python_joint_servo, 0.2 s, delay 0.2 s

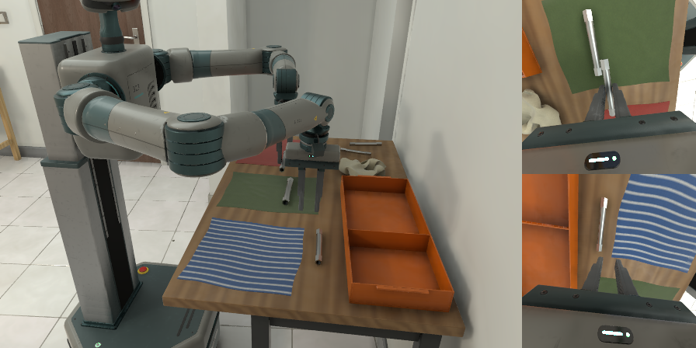R joints 95 38 -95 97 94 -87 -31, 633 -207 79, -1 1 -100, -100 0 1, 29. L joints 90 28 -89 111 -90 91 -8, 542 85 71, 0 1 -100, -100 2 0, 17. Torso joints 632. Base. Camera 639 -1117 625, -13 88 -45, 99 14 -1
right.servo_j([1.652, 0.666, -1.657, 1.691, 1.638, -1.523, -0.546])
right.gripper.move(0.029)
left.servo_j([1.569, 0.494, -1.554, 1.941, -1.571, 1.591, -0.143])
left.gripper.move(0.017)
torso.move(0.632)
base.move(0.000, 0.000, 0.000)

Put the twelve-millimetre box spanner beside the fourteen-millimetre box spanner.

right.servo_j([1.619, 0.747, -1.667, 1.585, 1.611, -1.505, -0.731])
left.servo_j([1.560, 0.309, -1.571, 1.868, -1.587, 1.572, -0.032])
left.gripper.move(0.000)
torso.move(0.633)
